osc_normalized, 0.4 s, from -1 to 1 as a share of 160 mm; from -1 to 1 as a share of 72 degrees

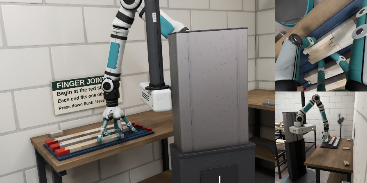R 263 339 33, 0 0 -100, 91 41 0, 49, tips 0 -32 147, 105 -34 136, 19 26 147, -19 27 146, -99 -32 140. Base. Camera -995 413 439, 98 -16 -15, -17 -98 -7

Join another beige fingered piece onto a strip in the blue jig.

[0.001, 0.000, 0.098, 0.000, 0.000, 0.000, 0.31, 0.000, -0.022, 0.002, 0.000, 0.000, 0.000, 0.019, 0.014, 0.001, -0.015, 0.014, 0.001, 0.013, 0.001, 0.007, 0.000, 0.000, 0.000]
